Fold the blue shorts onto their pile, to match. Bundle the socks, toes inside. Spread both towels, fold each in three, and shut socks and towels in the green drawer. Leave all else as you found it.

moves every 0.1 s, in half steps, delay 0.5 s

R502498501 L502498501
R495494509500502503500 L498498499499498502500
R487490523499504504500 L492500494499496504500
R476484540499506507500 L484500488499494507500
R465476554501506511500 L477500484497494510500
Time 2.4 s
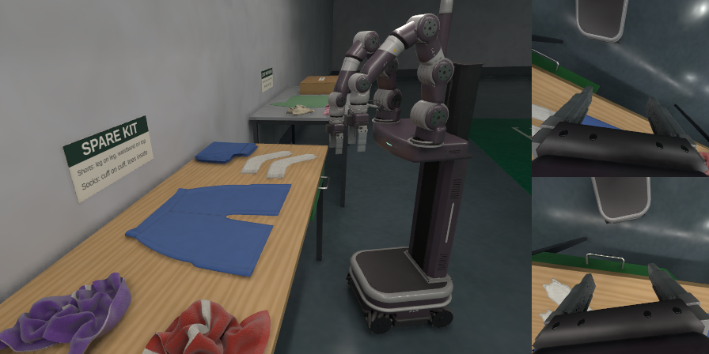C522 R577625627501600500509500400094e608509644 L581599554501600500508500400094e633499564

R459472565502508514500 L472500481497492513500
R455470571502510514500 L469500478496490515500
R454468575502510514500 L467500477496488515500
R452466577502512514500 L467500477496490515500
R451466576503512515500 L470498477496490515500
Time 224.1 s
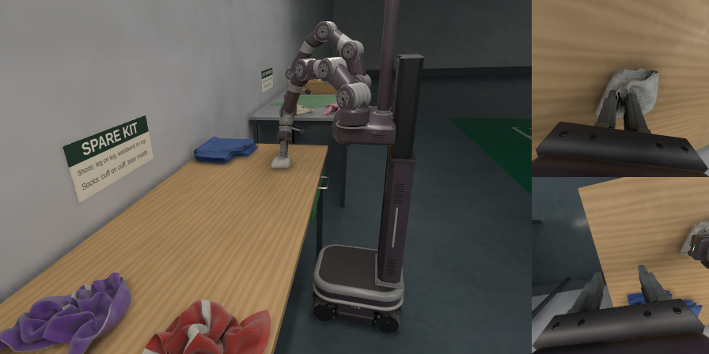C522 R534604721500600500476500403061e574495696 L516644660489594468466466413018e545534643

L508494519519500495500
L511494524521498493500
L513490528522498492503
L511482524518500494500
L509472515514500495505
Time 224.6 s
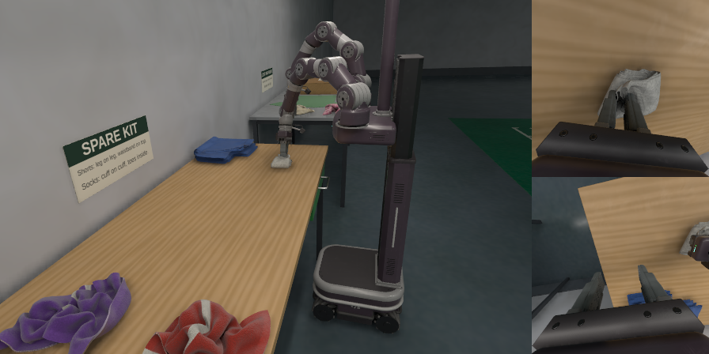C522 R534604721500600500476500403061e574495696 L517643662491596474465473410018e544532642

L503464502511500496500
L499460494507500498505
L500458487504500498500
L500460484504500498503
L498464476504500498500
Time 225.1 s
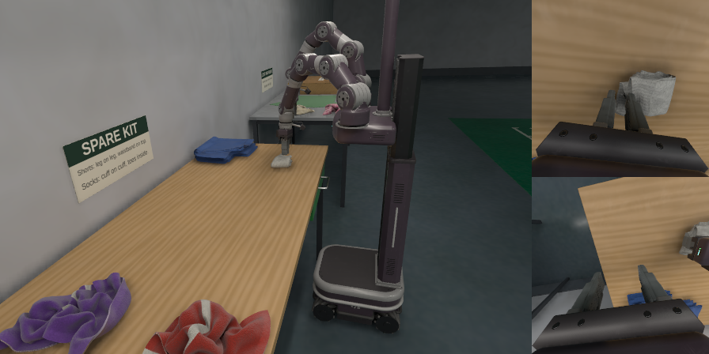C522 R534604721500600500476500403061e574495696 L519640669497599490464490407026e545527639

L500470467503498500504
L500472464
L500472464501500498503
L500472464501500498500
L500472464500498500504
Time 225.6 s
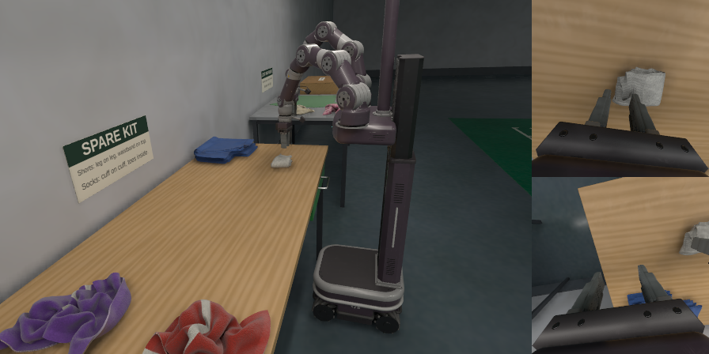C522 R534604721500600500476500403061e574495696 L519629666499600496464496407034e545517633

L500472464500498500500
L500472464501498498503
L500472464
L500472464500500500504
L500472464500500500500
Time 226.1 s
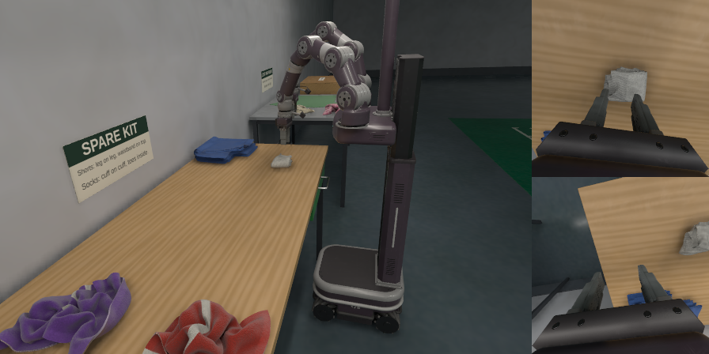C522 R534604721500600500476500403061e574495696 L519622657499600498465497406045e546509626

L500472464501498498503
L500472464
L500472464500498500503
L500474467
L501476470500500500500
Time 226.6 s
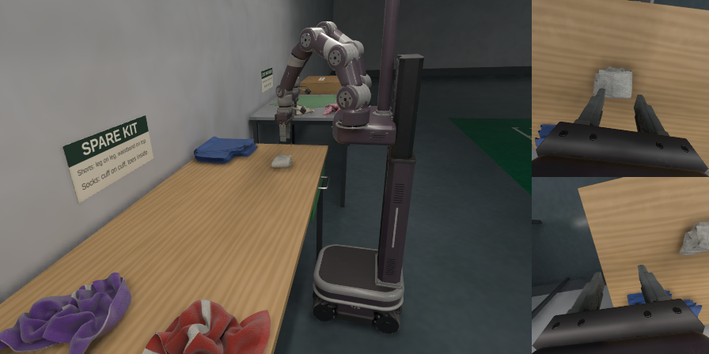C522 R534604720500600500476500403061e574495696 L518615648499600499466499406052e548502618

L501480476
L501486483501500498500
L500492490
L501496496500500500503
hold
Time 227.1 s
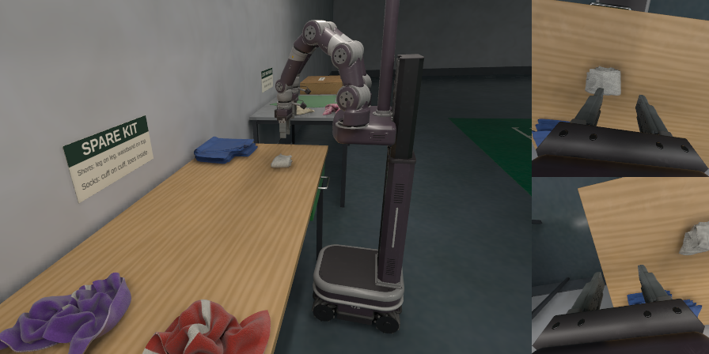C522 R534604720500600500476500403061e574495696 L518608639500600500467500406058e551496610

hold
hold
hold
R495494486502498501500 L494492488
R491488473502494501500 L486486479500498503500
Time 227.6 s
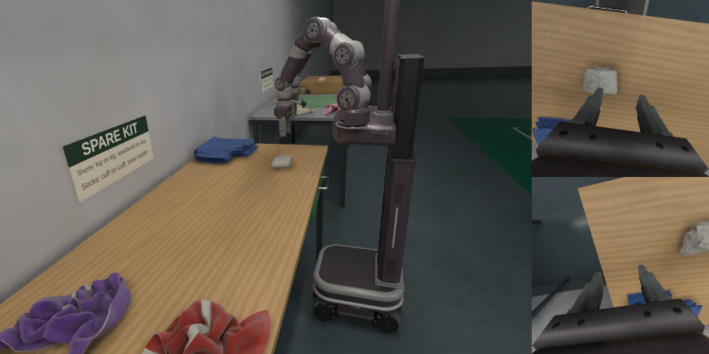C522 R534604720500600500476500403061e574496696 L518606637501600501467501406061e552495608

R486482459500492503500 L479480468502498504500
R481478450499490504504 L472476461501498506504
R479474443501490506500 L467472454501498506500
R477474439501488506506 L464470452501498506500
R475474437499488504500 L464468452501498506500
R475474437499488504508 L464468452501498506504
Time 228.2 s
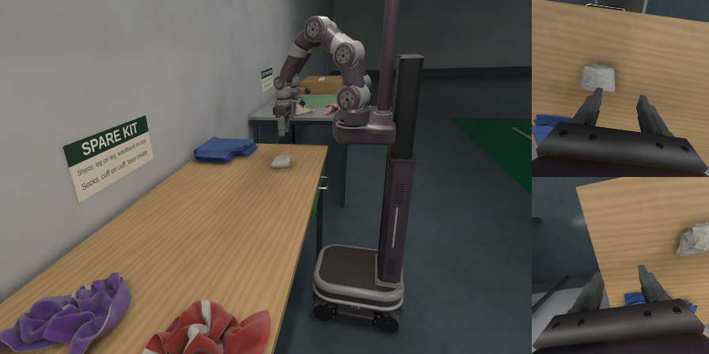C522 R532602716499600500479500402061e574494693 L515604633499600501468501405061e552493605

R477474442501488506500 L467470454501498506500
R479476448501490506500 L470474457499498504500
R485480458499492504500 L476478466499498504500
R489486469499494502500 L483482476
R494492482 L491490488
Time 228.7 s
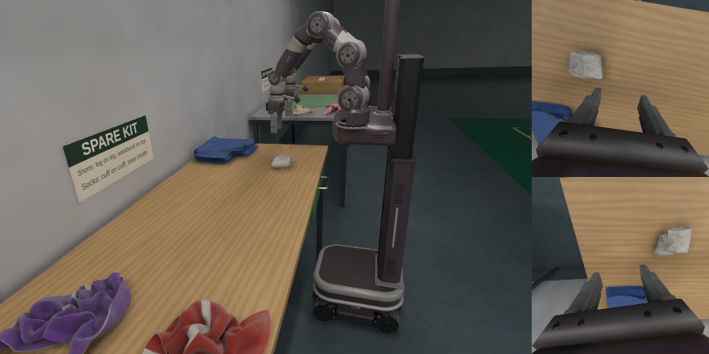C522 R525595700494600501490500401069e576491684 L505596621494600503470501405069e553490597

hold
hold
L503498500
hold
hold
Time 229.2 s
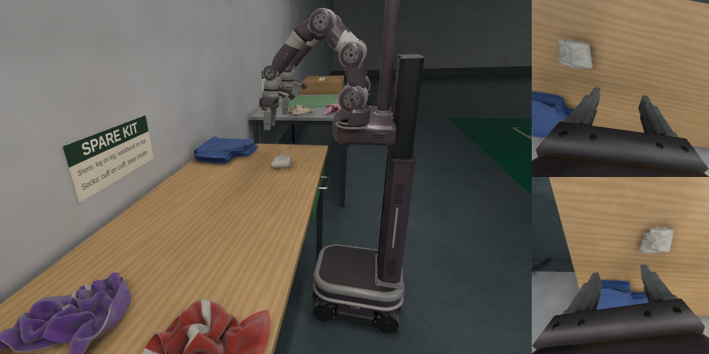C522 R521591690492600501496501400069e577489679 L499591613492600503471500404069e554488593

R502498501
R503498502
hold
hold
hold
R501494498 L503494500
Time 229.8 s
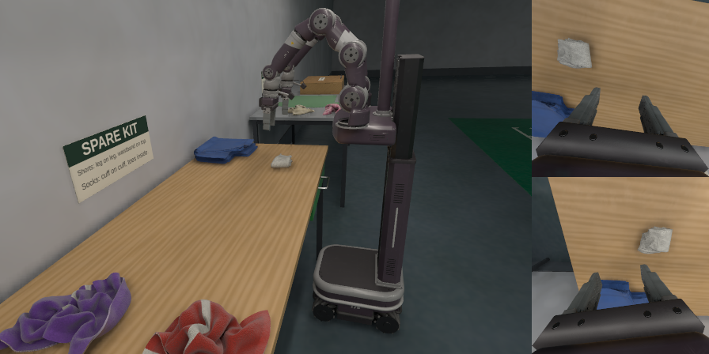C522 R521591690492600501496500400069e577489680 L499591613492600502471500404069e554488593

R501482498e500484500 L503482500e503488500
R503466500e499466502 L503466500e500470500
R503454500e497452500 L503452500e497454500
R503446500e500448500 L501446498e500448500
R500442500e503448500 L501444498e503450500
R503444500e503452500 L502444501e504452498
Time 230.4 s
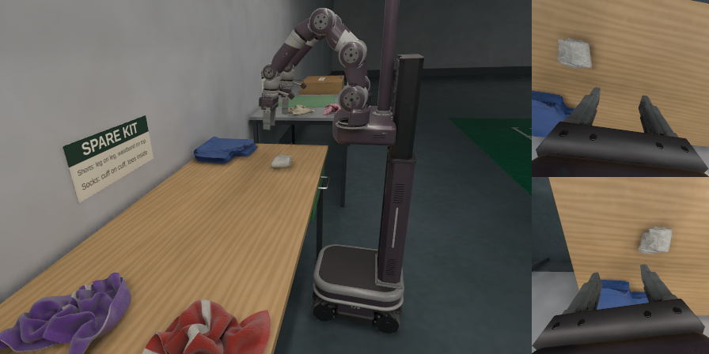C522 R521590690492600501496500400069e578488679 L499589613492600502471500404069e554487593

R503454500e500456500 L502452501e500454500
R503466500e493460502 L503466500e493460502
Re493476502 L501484498e493476502
hold
hold
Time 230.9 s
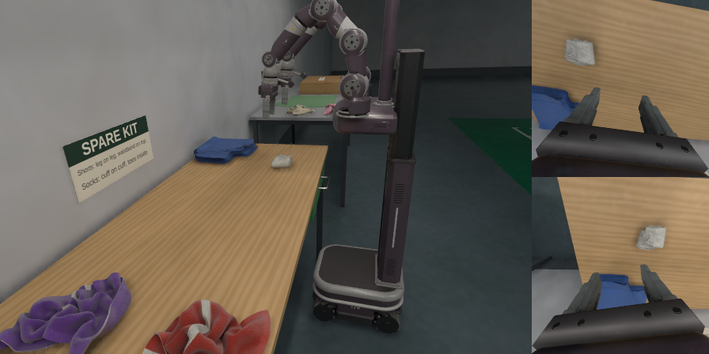C522 R521575690492600501496500400069e578474679 L499575613492600502471500404069e555474593

hold
hold
R503496500
B500502500
B500506500
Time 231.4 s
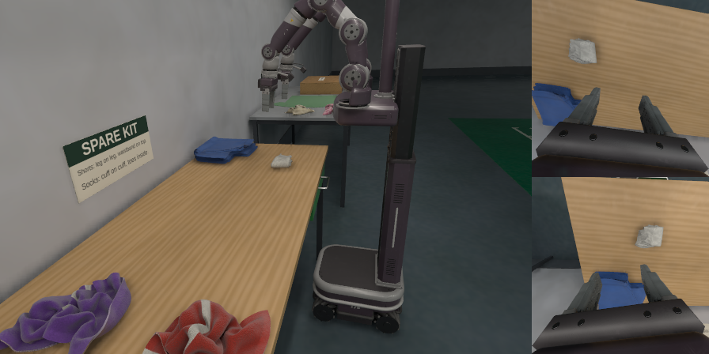C522 R521572690492600501496500400069e577469680 L499571613492600502471500404069e554469593

B499510500
B498515501
B498521501
B498526501
B497529501
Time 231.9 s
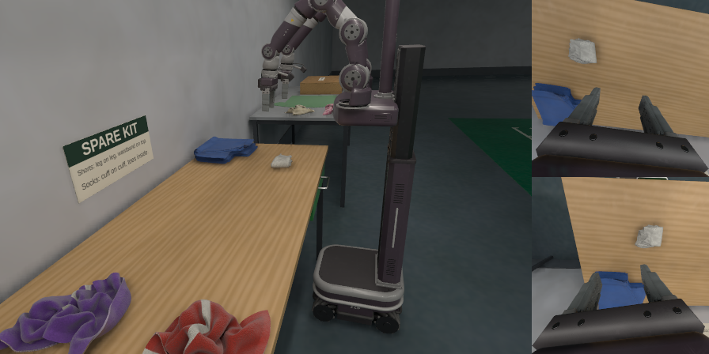C522 R521571690492600500496500400069e577469679 L499571612492600502471500404069e554469592

B497533501
B496538501
B496543501
B496546501
B495550501
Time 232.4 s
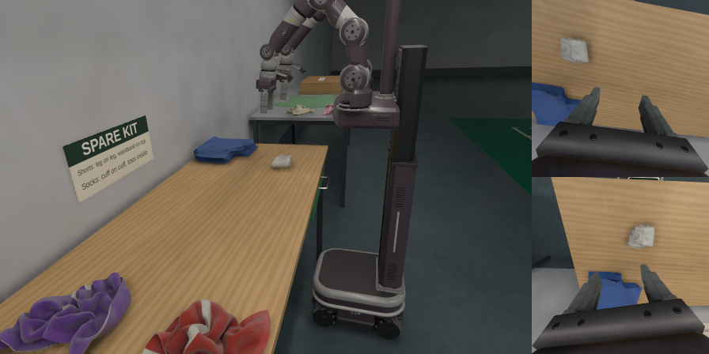C522 R518571678492600500497500400069e575469667 L497571600492600502471500404069e551469580

B494554502
B494557502
B495560502
B494563502
B494565502
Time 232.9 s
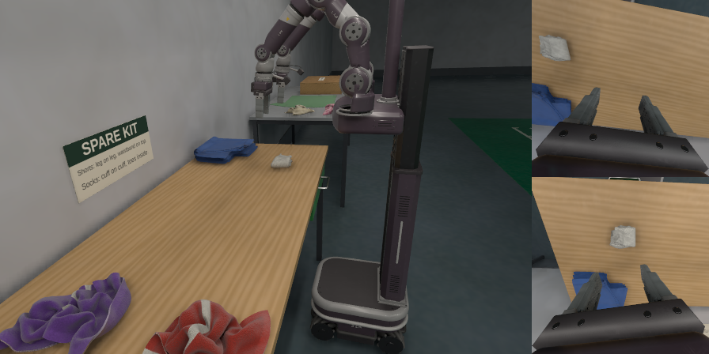C522 R514571654492600500497500400069e570469644 L492571577492600502471500404069e547469557

B494567502
B493569502
B493572502
B493573502
B493574502
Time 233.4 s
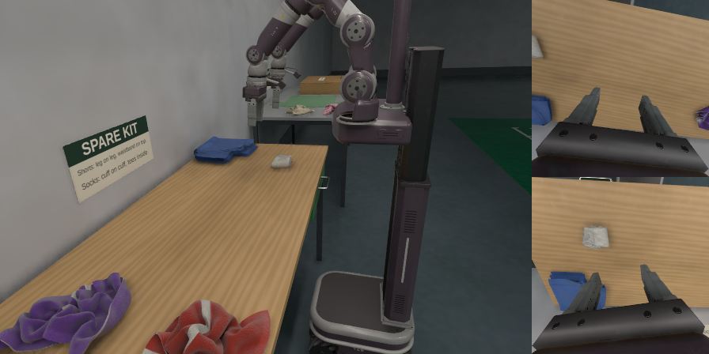C522 R507571621492600500498500400069e563469611 L486571543492600502472500404069e541469524

L501498498 B493574502
B493575502
B493575502
B492575502
B492575503
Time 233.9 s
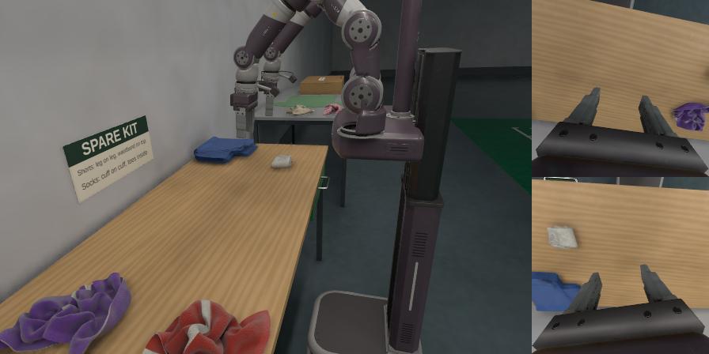C522 R499571582492600500499500400069e555469572 L479571504492600502473500404069e534469485

B493574503
B493573502
B493572502
B493570502
B494568502
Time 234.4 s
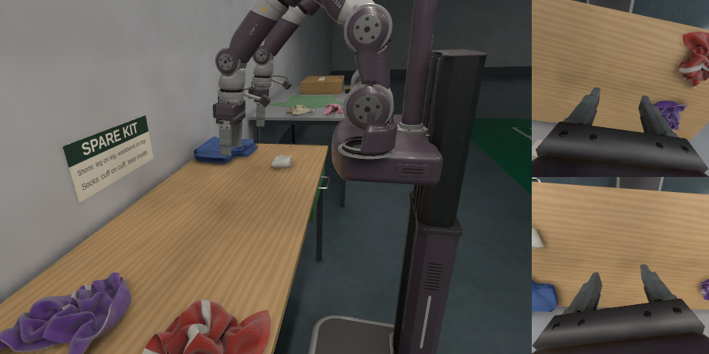C522 R491571541492600500499500400069e548469532 L472571463492600502474500404069e527469445

B494565502
B494563502
B494560502
B495557501
B495554501
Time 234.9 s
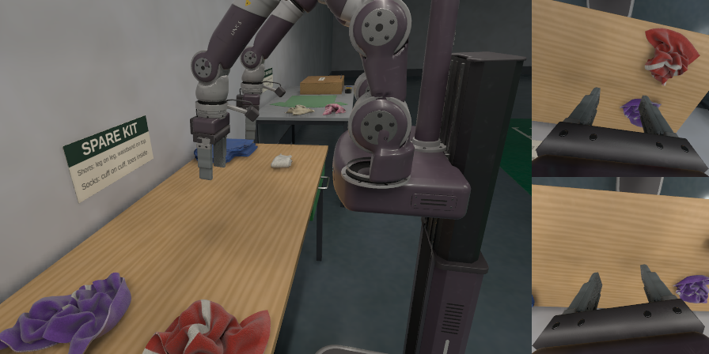C522 R484571502492600500500500400069e541469494 L465571423492600502475500403069e521469406

B495551502
B495547502
B496542501
B497538501
B497534501
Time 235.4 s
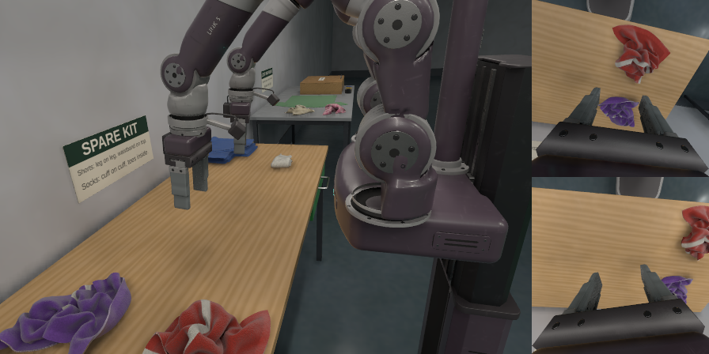C522 R479571469492600500501500400069e535469462 L460571391492600502475500403069e516469374

B497530501
B497526501
B498521501
B499516500
B499511500
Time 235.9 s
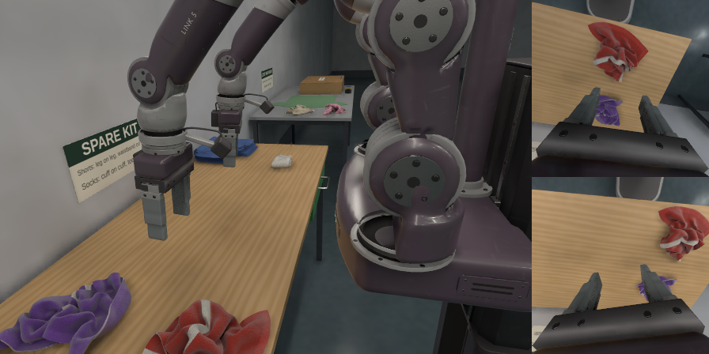C522 R475571447492600500501500400069e531469439 L457571368492600502476500403069e512469352

B499506500
hold
hold
hold
hold
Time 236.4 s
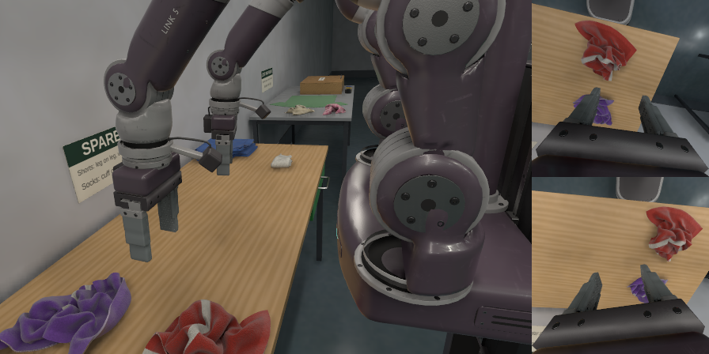C522 R473571436492600500502501400069e530469429 L455571357492600502476500403069e511469341

hold
R505506494500494500500 L504506495500506500500
R509516489500488500497 L507516495500514500497
R511524483501482498500 L509524495498522499500
R513530480501478498500 L509530492498528499497
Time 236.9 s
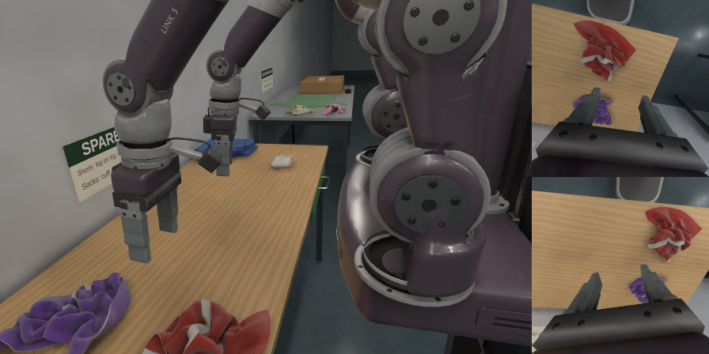C522 R473571436492600500502500400069e530469428 L455571358492600502476500403069e511469341

R514536475501476498500 L510536490498532499500
R515538474501474498496 L511540489497534500500
R515540474501472498500 L511540489497534500500
R515540474501470498500 L511538489497534500496
R517540475501472498500 L513540490498534499500
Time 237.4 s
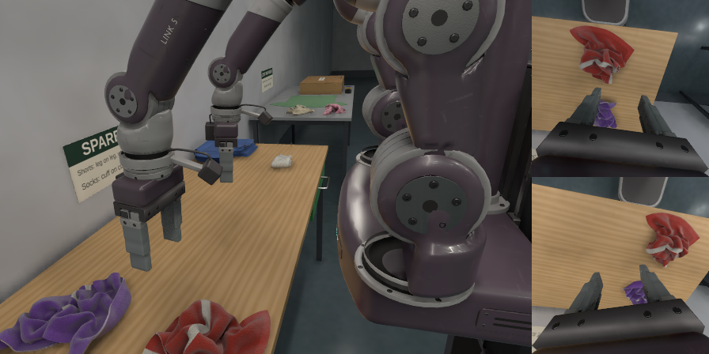C522 R475576433493600500514501401066e528470427 L456576356493600503461500408065e509470341

R518540474501472498496 L513540490498534499500
R518540474501472498500 L511540489498534499500
R515538474500472500500 L510538490497534500495
R515538474500472500500 L510538490497534500500
R517538475501472498495 L513538490498536499500
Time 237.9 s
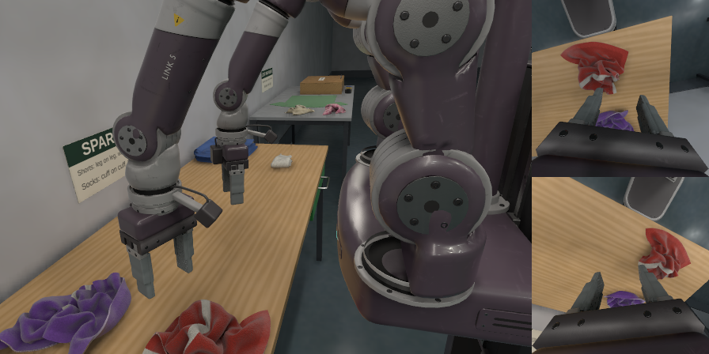C522 R478587426495600500539502408062e522475425 L459587353495600503434499425061e503475341

R517540475501472498500 L513540490498536499500
R515540474501472498500 L511540489497534500496
R517540475500472497500 L511540489497534500500
R517538475500472497496 L511538489498534499500
R517540475501472498500 L513538490498534499500
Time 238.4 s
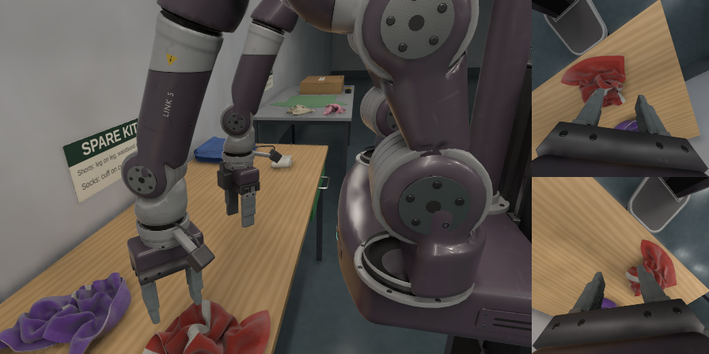C522 R482599419496600499562502422053e517480421 L462599351497600503413499451056e497480341

R515538474500472500500 L510538490497534500495
R516536477500474500500 L510538490497532500500
R514534478501476498497 L509532492497530500500
R511526483501480498500 L511526493498524499500
R510518487500486500500 L508518496498516499500
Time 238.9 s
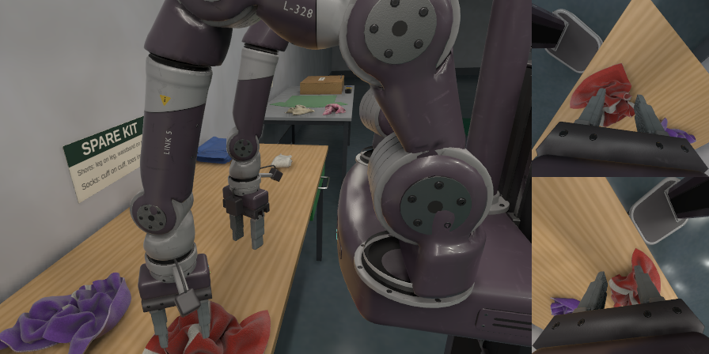C522 R486610412499600500581501441049e511488416 L464610348499600502402499481052e491488341

R507510495 L504508498499508502500
R504502498500498500500
L503498500500500500500
hold
hold
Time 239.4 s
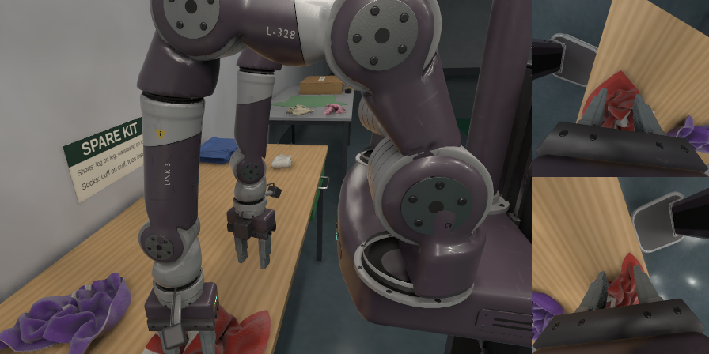C522 R489618407500600501591500459046e507494411 L466618346500600500400500506047e486494342

hold
hold
L503498502
hold
hold
L502498501
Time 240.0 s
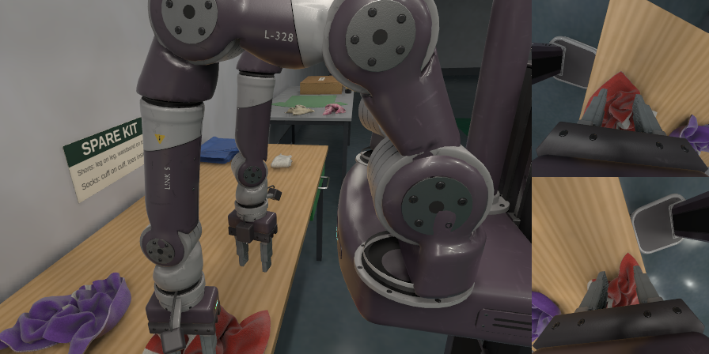C522 R489619407500600501591500459046e507494410 L466619345500600500400500507047e486494342

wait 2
R501504498499496502500 L502504501500506500500
R502512494499490502500 L502510501500512500500
R505518491500486503500 L504518501500520503500
R506522489500482503500 L504522501500524503500
R507526488500478503500 L502526501500528503500
R508528486500478503500 L502528501500530503500
R507530485500478503500 L503528502500530503500
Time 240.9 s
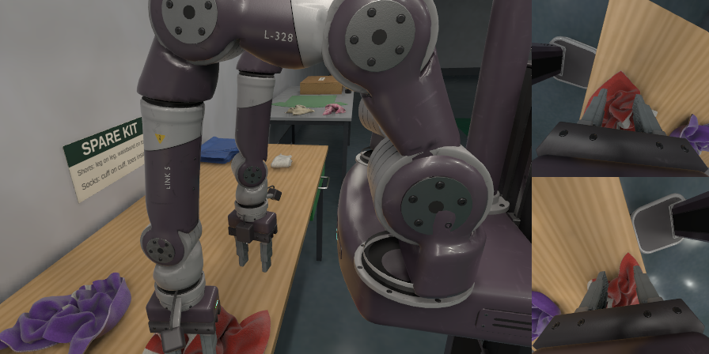C522 R489619406500600500592500461046e506496410 L466619346500600500400500510047e485495342

R507530485500476503500 L503528502500530503500
R507528485500476503500 L503528502500532503500
R507528485500478503500 L503528502502532504500
R508528486500478503500 L503528502502530504500
R508528486499478504500 L503528502500530503500
